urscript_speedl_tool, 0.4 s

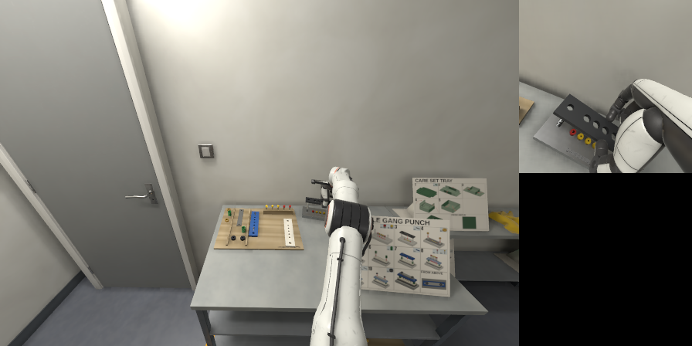R 387 653 857, -2 100 0, 24 1 97, 24, tips 24 35 155, 24 97 156, 9 63 89, -14 61 79, -31 59 72. Base. Camera 756, 0 46 89, 100 0 0

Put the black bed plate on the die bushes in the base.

speedl(in_tool([-0.002, 0.000, 0.015, -0.02, -0.02, -0.06]), a=5)
rq_move(238)
set_thumb([0.000, 0.000, 0.000])
set_index([0.000, 0.000, 0.000])
set_middle([0.000, 0.000, 0.000])
set_ring([0.000, 0.000, 0.000])
set_little([0.000, 0.000, 0.000])
set_base([0.000, 0.000, 0.000])
